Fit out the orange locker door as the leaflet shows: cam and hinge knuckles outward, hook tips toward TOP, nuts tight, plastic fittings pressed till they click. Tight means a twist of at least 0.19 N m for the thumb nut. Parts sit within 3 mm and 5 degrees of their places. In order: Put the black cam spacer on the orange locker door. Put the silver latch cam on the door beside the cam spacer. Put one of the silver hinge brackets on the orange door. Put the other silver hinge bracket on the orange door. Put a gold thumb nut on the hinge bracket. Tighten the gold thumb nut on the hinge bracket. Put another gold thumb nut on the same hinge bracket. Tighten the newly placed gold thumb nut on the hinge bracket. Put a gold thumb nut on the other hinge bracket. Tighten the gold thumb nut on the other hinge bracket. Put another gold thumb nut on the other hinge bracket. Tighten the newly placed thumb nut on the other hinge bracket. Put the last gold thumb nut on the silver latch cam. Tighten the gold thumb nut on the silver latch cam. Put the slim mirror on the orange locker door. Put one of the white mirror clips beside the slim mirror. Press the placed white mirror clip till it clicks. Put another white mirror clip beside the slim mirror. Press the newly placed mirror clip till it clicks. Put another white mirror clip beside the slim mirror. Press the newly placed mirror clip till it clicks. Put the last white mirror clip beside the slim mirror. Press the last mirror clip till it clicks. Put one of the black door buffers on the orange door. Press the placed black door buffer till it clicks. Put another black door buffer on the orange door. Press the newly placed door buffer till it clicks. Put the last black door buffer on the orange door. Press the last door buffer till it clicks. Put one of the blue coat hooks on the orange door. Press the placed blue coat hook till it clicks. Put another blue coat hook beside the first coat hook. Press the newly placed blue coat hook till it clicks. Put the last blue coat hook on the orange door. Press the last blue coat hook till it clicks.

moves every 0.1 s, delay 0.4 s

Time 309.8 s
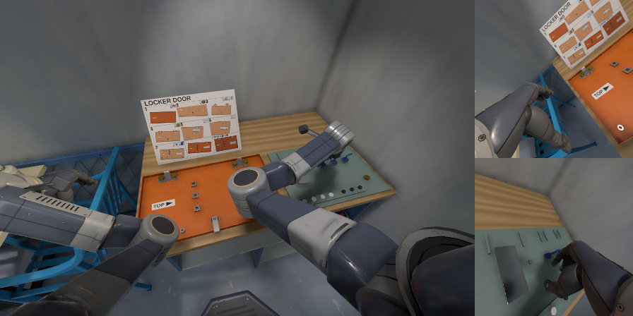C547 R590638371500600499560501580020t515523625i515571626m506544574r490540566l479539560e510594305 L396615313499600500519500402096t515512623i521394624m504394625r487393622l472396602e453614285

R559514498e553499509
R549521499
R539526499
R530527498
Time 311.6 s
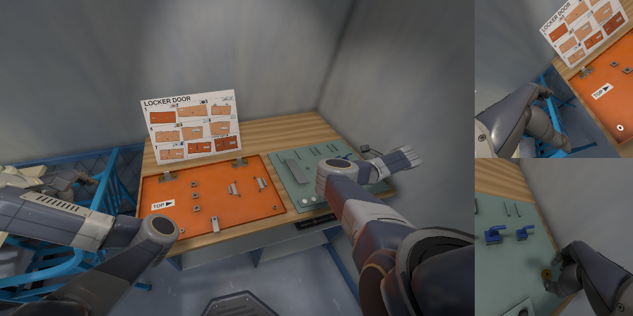C547 R647659370500600500558500581020t515523625i515571626m506544574r490540566l479539560e564597316 L396615313499600500519500402096t515512623i521394624m504394625r487393622l472396602e453615285

hold
R499499499
hold
R499501499
R499503499e501498501
R500506499
R500509499
R500510498
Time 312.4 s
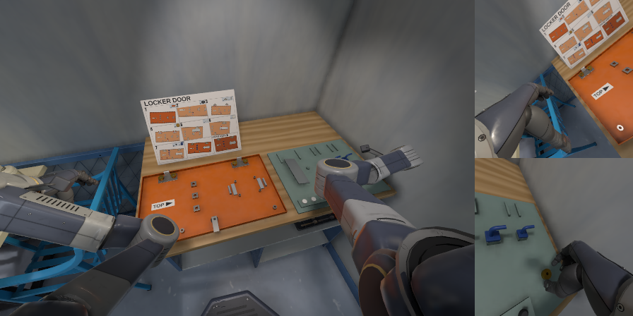C547 R647659370500600500558500581020t515523625i515571626m506544574r490540566l479539560e564597316 L396615313499600500519500402096t515512623i521394624m504394625r487393622l472396602e453615285

R499506499
R499502499
hold
hold
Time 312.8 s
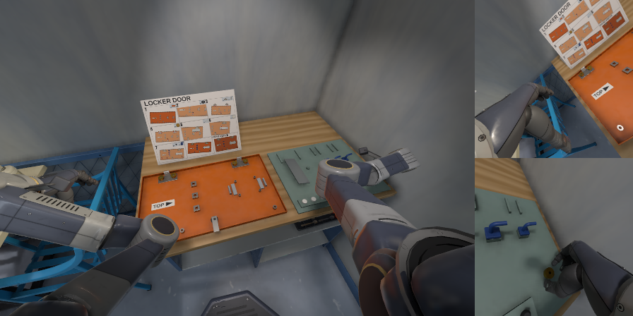C547 R647663370500600500558500581020t515523625i515571626m506544574r490540566l479539560e565597316 L396615313499600500519500402096t515512623i521394624m504394625r487393622l472396602e453614285

hold
R500499499t500506500i500493500
hold
R499499499t500506500i500493500
R499499499i500497499
Rt500506499i501492498r500500499l500500499
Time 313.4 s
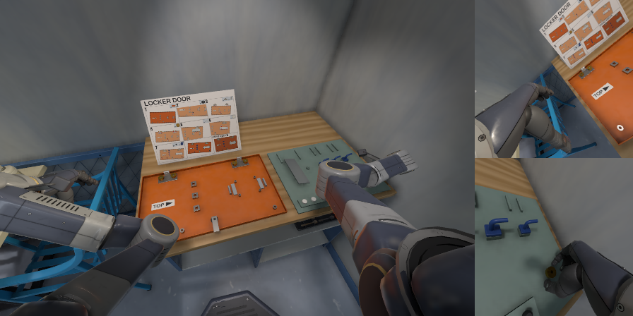C547 R647664370500600500558500581020t515523625i515571626m506544574r490540566l479539560e565598315 L396615313499600500519500402096t515512623i521394624m504394625r487393622l472396602e453614285

Rt501511497i502488496m500500497r500500497l501500497
Rt501515495i502485495
Rm500500497r500500497l501501497
R499498499t501515496i502485496m500500497r500500497l501500497
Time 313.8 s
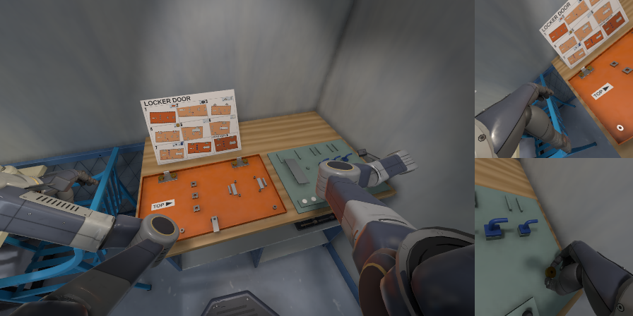C547 R647664370500600500558500581012t515528625i515565626m506544574r490540566l479539560e565598315 L396615313499600500519500402096t515512623i521394624m504394625r487393622l472396602e453614285

R499493499m500500497r500500497l500500498
R498487499m500500497r500500497l500500498
R489480496500499499500
R479474492500498500500t501514496m500500497r500501497l500501498
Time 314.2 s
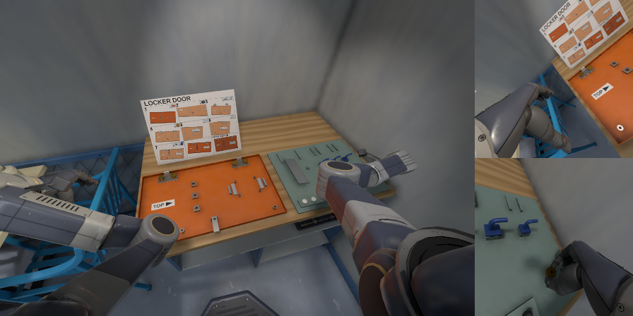C547 R647664370500600500558500581009t515529624i515563625m506544571r490540562l479539556e565598315 L396615313499600500519500402096t515512623i521394624m504394625r487393622l472396602e453614285

R467468489500496500500e463494506
R456466486500494500500t500513497i502487496m500500497l500501498e455494504
R445472483500489500500t500512497m500500497r499501499e451499498
R437482481500484501500l500501499e450505491
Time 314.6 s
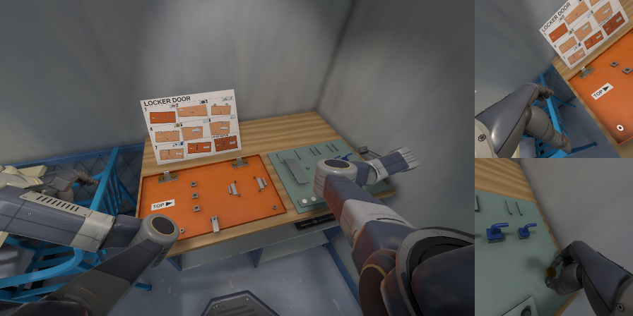C547 R645660370500600500558500582009t515529624i515563626m506544568r490540559l479539554e562597316 L396615313499600500519500402096t515512623i521394624m504394625r487393622l472396602e452614285

R433491480499481501500t500511497i502488496m500501498r500501499e452509485
R432498479499479501500i502489496r500501499e454512479
R432500479499478501500r500502499e457512475
R432500479499477501500t501514496i502487496e459511472
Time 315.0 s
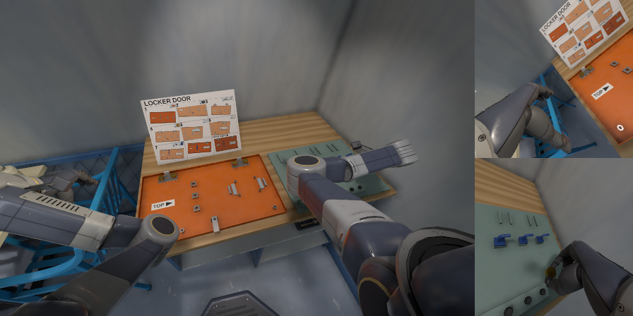C547 R623645363501600501546499589010t515529624i515562626m507544564r490541557l478541551e537597316 L396615313499600500519500402096t515512623i521394624m504394625r487393622l472396602e453615285

R432500479500477501500t501515496i502486496e460510469
R432501479500478501500e462509465
R432501479499478501500e464507461
R431500479499478501500i503485495e467504458
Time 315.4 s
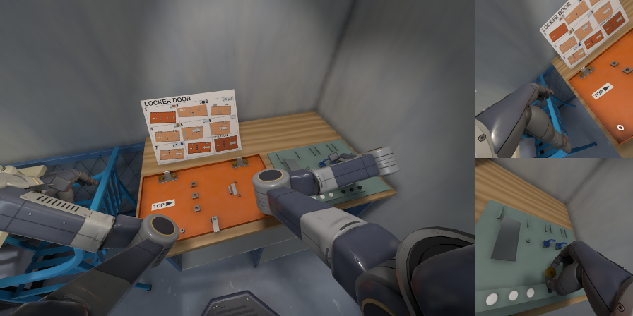C547 R597644356501600500520500598010t515529624i515562625m507545562r490542556l478541551e522601308 L396615313499600500519500402096t515512623i521394624m504394625r487393622l472396602e453615285

R432500479499478501500e469502456
R432500479500477501500e473501454
R432500479500477501500e477499452
R433500479499478500500e481497452
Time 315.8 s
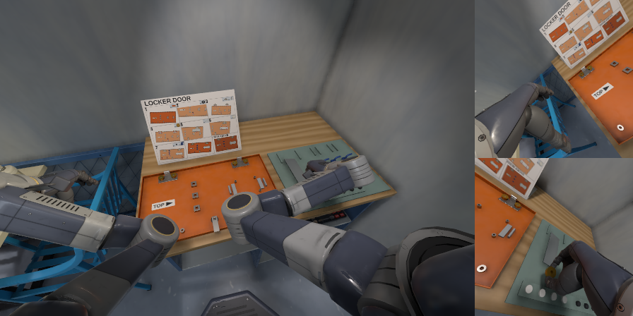C547 R563644346501600500483500598010t515529624i515563626m507545562r490543556l478541551e501605287 L396615313499600500519500402096t515512623i521394624m504394625r487393622l472396602e453615285

R433500480499478500500e485495454
R435501480500479501500e490495458
R439501481500481501500e493495462
R444503482499483501500e496495468
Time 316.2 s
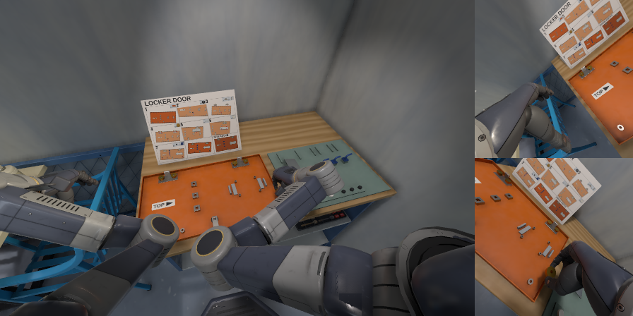C547 R537644338500600501454499589010t515529624i516563626m507545562r490543556l478541551e492605271 L396615313499600500519500402096t515512623i521394624m504394625r487393622l472396602e453615285

R449506484499487501500e499496471
R455510487500492500500e500497473
R462512488500495500500e501497477
R469513490500497501500e502498482
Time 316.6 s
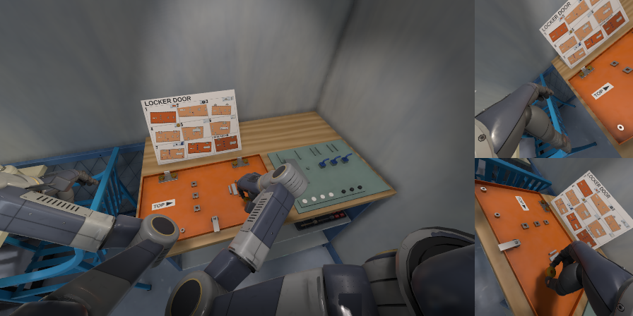C547 R508645330500600501428500570010t515529624i516563626m507545562r490543556l478541551e487603251 L396615313499600500519500402096t515512623i521394624m504394625r487393622l472396602e453615286

R481515494e503501489
R492516497
R498512498
R500508499
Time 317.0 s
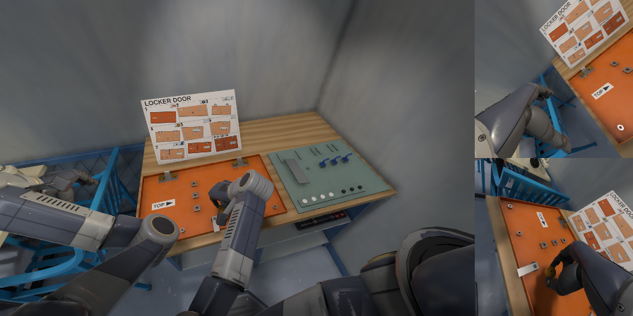C547 R485650323501600500419501558010t515529624i516563626m507545562r490543556l478541551e488601237 L396615313499600500519500402096t515512623i521394624m504394625r487393622l472396602e453615286

hold
hold
hold
hold
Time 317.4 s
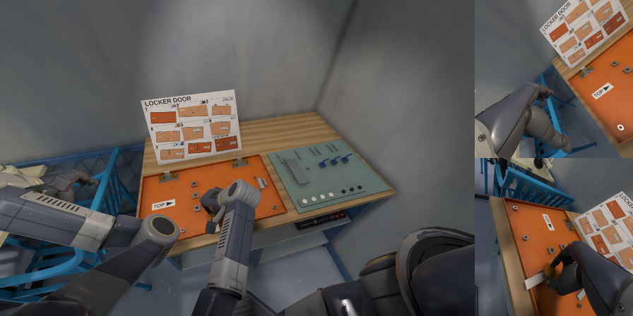C547 R481656322500600500418500558010t515529624i516563626m507545562r490543556l478541551e489603235 L396615313499600500519500402096t515512623i521394624m504394625r487393622l472396602e453615285

hold
R503500500
Rt502515496i501485495
hold
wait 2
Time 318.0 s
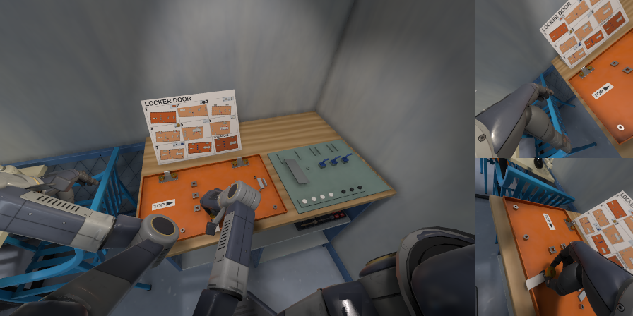C547 R481656322500600500418500558010t515529624i516563626m507545562r490543556l478541551e489603235 L396615313500600500519500402096t515512623i521394624m504394625r487393622l472396602e453615285

hold
hold
R501500499500499500500
R502502498
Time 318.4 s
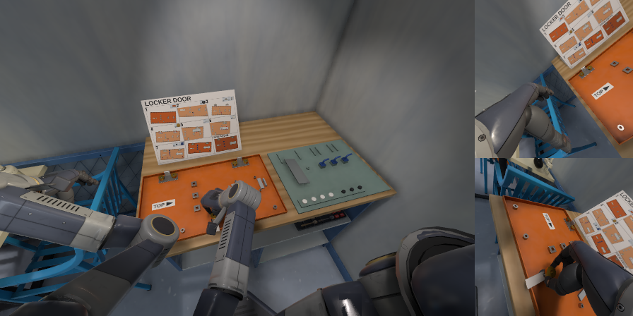C547 R481657322500600500418500558010t516529624i515563625m507545562r490543556l478541551e489603235 L396615313499600500519500402096t515512623i521394624m504394625r487393622l472396602e453615285

R502503498
R501503499
R500503499
R501502499
Rt500514495
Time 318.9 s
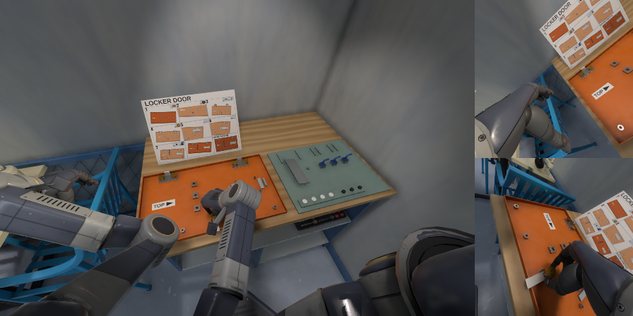C547 R481657322500600500418500557010t516529624i515563625m507545562r490543556l478541551e490604235 L396615313500600500519500402096t515512623i521394624m504394625r487393622l472396602e453615285

R501500500
hold
R501500499
hold
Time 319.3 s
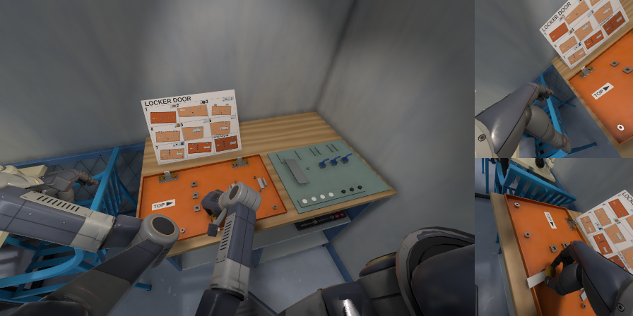C547 R481659322500600500418500557010t516529624i515563625m507545562r490543556l478541551e490605235 L396615313500600500519500402096t515512623i521394624m504394625r487393622l472396602e453615285

Re510514498
Re522529497
Re528534498
Re530532501
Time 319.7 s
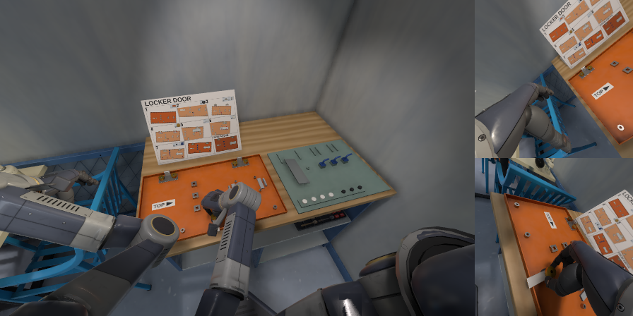C547 R481659322500600500418500557010t516529624i515563625m507545562r490543556l478541551e490605235 L396615313500600500519500402096t515512623i521394624m504394625r487393622l472396602e453615285

Rt499514496e531530503
Re532528505
Re533525508
R501499500e533523510
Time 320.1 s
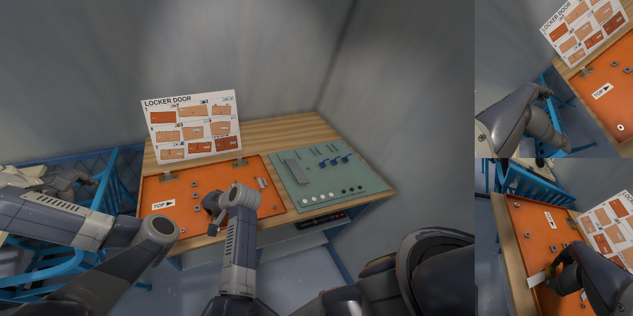C547 R481658322500600500418500557010t516529624i515563626m507545562r490543556l478541551e498614234 L396615313500600500519500402096t515512623i521394624m504394625r487393622l472396602e453615286

Re533520511
Re532517512
Re540519516
Re532514514
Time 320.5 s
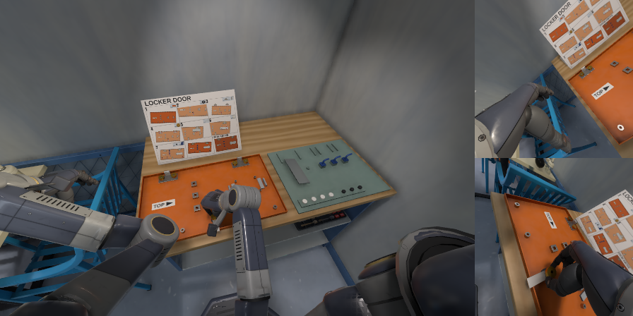C547 R481659322500600500418500557010t515529624i515563626m507545562r490543556l478541551e516629237 L396615313500600500519500402096t515512623i521394624m504394625r487393622l472396602e453615286

Re523509512
Re520507511
Re518505510
Re515504508
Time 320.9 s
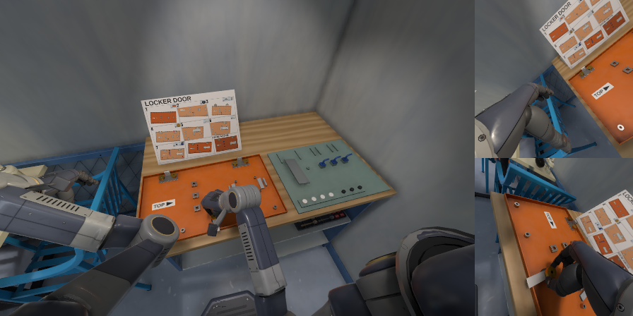C547 R481659322500600500418500557010t515529624i515563626m507545562r490543556l478541551e527635242 L396615313500600500519500402096t515512623i521394624m504394625r487393622l472396602e453615286

Re513503507
R501501499e509502505
R501502499e509502504
R501503499
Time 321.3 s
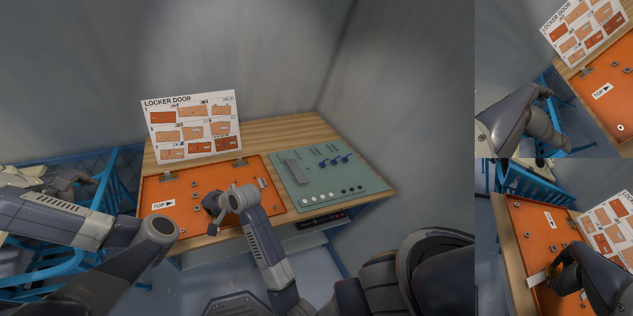C547 R481659322500600500418500557010t515529624i515563625m507545562r490543556l478541551e536638247 L396615313499600500519500402096t515512623i521394624m504394625r487393622l472396602e453615286

R501503499500501500500
R501501499500515500500
R501500499500534500500
R501499499501545500500
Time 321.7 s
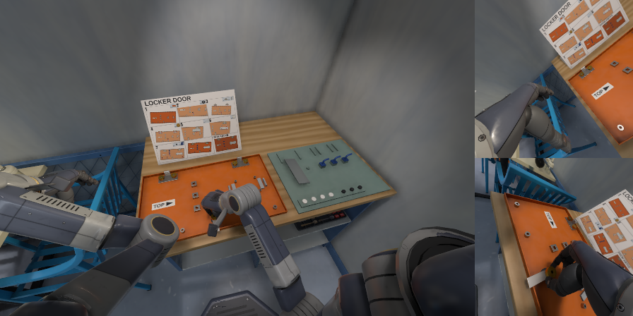C547 R481659322500600500418500557010t515529624i515563626m507545562r490543556l478541551e541639249 L396615313499600500519500402096t515512623i521394624m504394625r487393622l472396602e453615286

R502499499501550500500
R501499499500552500500
R501499499500554500500e459492496
R501499499500546500500t502514497
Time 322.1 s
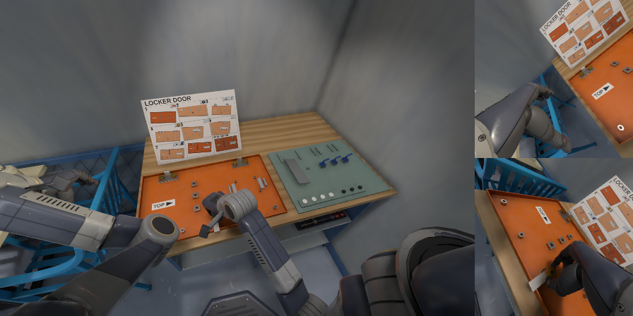C547 R481660322500600499435501576010t514530624i515563626m507545562r490543556l478541551e544639248 L396615313500600500519500402096t515512623i521394624m504394625r487393622l472396602e453615285

R501498499500525500500
hold
R501499499
hold
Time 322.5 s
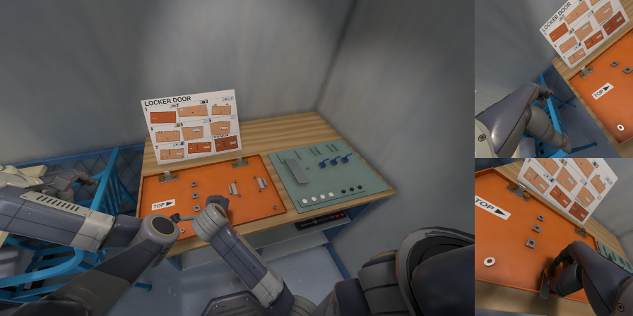C547 R481660322500600500507500600010t514529624i515563626m507545562r490543556l478541551e535637246 L396615313499600500519500402096t515512623i521394624m504394625r487393622l472396602e453615285

Rt501509498i502491498
Rt500501500i500498500
R501499499t500499500i500501500
Rt500497500i500502500
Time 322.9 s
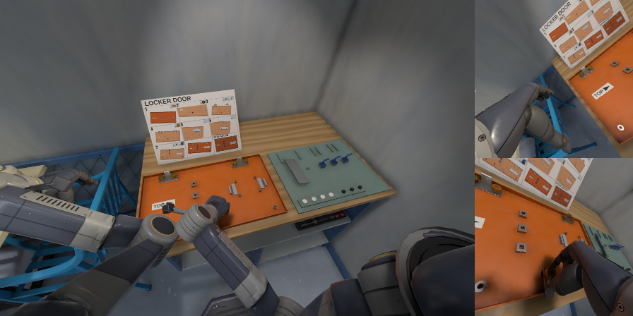C547 R482660322500600500529500596010t515529624i515563626m507545562r490543556l478541551e529636246 L396615313499600500519500402096t515512623i521394624m504394625r487393622l472396602e453615285

Rt500496499i500503499
Rt500497500
Ri500503500m500500501r500499501l500500501
Rm500499505r500498504l500500503
R501498499t500501500i500501500m500498507r500499503l500499503
R501495499m500498507r500499506l501498505
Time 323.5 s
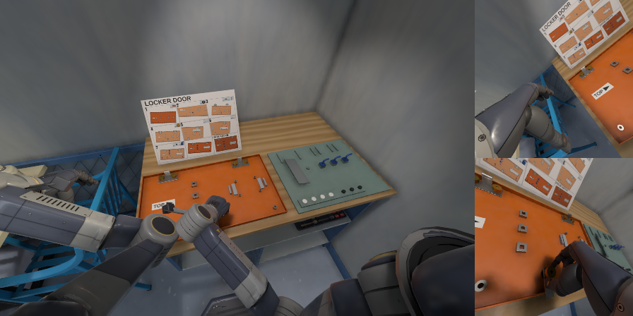C547 R482660322500600500529500596015t515526624i515566626m507545562r490543556l478541551e529636246 L396615313499600500519500402096t515512623i521394624m504394625r487393622l472396602e453615286

R501492499m500498504r500499505l500499503
R501490499i500499500m500499503r500500504l500500503
R501490499m500500502r500500502l500500502
R501494500m500500502r500500502
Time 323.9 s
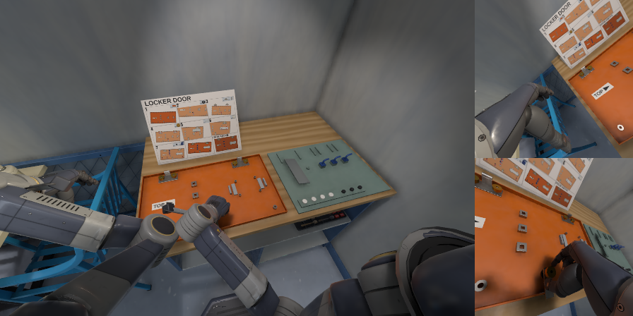C547 R482660322500600500529500596017t515525625i515569626m507544567r490541559l478541554e529636246 L396615313499600500519500402096t515512623i521394624m504394625r487393622l472396602e453615286

Rm500501502
Rl501500501
hold
R500499499500492500500t500505500i500495500m499501501l501499501
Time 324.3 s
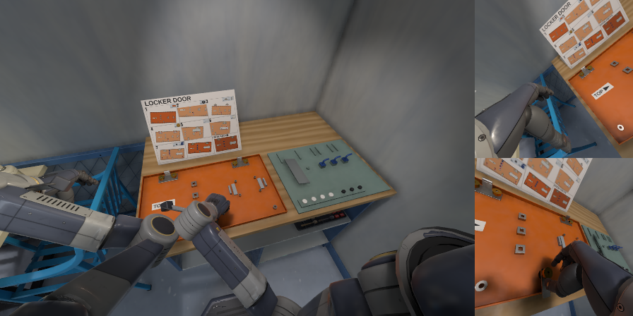C547 R482656322500600500529500596015t515525624i515568625m507542572r490541564l478540558e527635246 L396615313499600500519500402096t515512623i521394624m504394625r487393622l472396602e453615286

R500499499500471500500
R501500499500453500500t500505500i500495500
R502499499500446500500t500505500i500494500
R501499500500447501500t500505500i500495500
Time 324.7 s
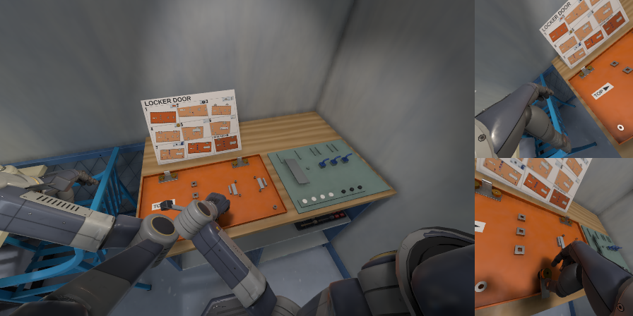C547 R482656322500600500527500596015t515526624i515568625m507543573r490541566l479540559e527635246 L396615313499600500519500402096t515512623i521394624m504394625r487393622l472396602e453615286

R500499500500449501500t500501499i500498499
R500499499501450501500t501506498i501493498m500500499l500500499e497500512
R500499499500450501500t500503499i500497499m501500500l500501500
R501500499500449501500t500507498i501493498m500500498r500500498l500501499
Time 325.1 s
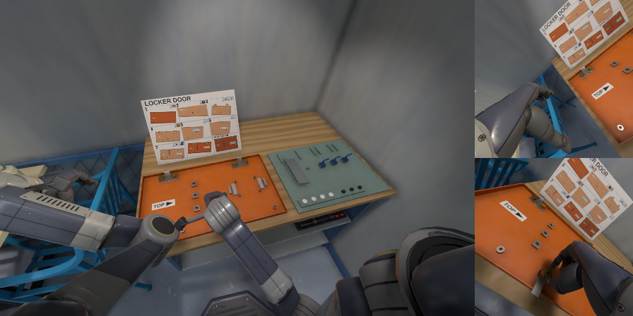C547 R481656322501600499451501587004t515533625i516560626m506544574r490541566l479539559e541639248 L396615313499600500519500402096t515512623i521394624m504394625r487393622l472396602e453615286

R500499500500447501500t501510497i502490497m500500497r500500497l500500497
R500499500500446500500t501510497i502490497r500500497l501500497
R501498499500446500500t501505499i501496499m500500497r500500497
R501499499500448501500t499495502i498507502m500500503r500500502l500500502
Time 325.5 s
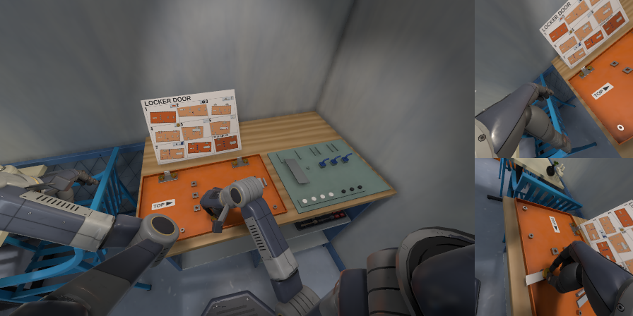C547 R481655322501600500407501538000t515537623i516555624m506544574r490541566l479539559e538638252 L396615314499600500519500402096t515512623i521394624m504394625r487393622l472396602e453614286

R501499500500460501500r500499503
R500498500501473500500m500500502r500500502e507492527
R500499499501479500500t500498501m500500501r500500502l500500502e523495529
R502501498500480500500e525494530
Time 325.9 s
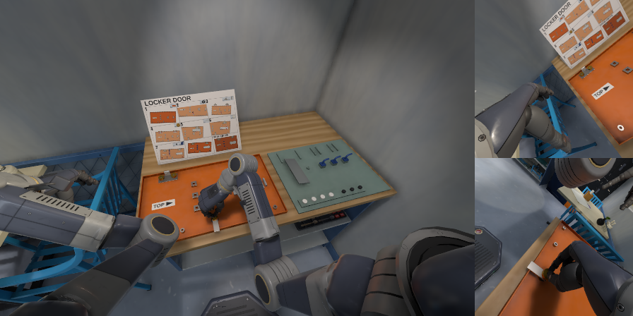C547 R481655322500600500409500458000t515540623i517552624m506544570r490541562l479539556e526633268 L396615313499600500519500402096t515512623i521394624m504394625r487393622l472396602e453614285

R501500498500479500500e521491529
R500500499500475500500e518485533
R500500499500470500500e515477537
R501500498500468500500e511472537
